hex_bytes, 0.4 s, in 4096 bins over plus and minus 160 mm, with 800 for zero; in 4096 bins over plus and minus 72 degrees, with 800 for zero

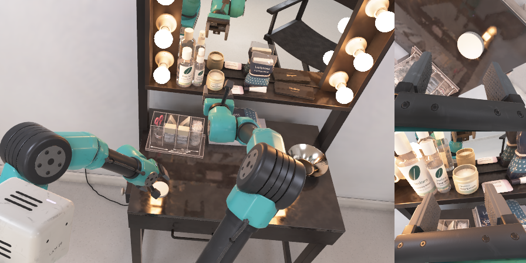R 156 795 912, -2 10 100, 100 -1 2, 69. L -35 1056 707, 43 87 23, -83 48 -28, 80. Camera 1173, 8 74 67, 99 -11 0

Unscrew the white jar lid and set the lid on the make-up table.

8187FB7CF8007F980943C8027F77E58137F9801272
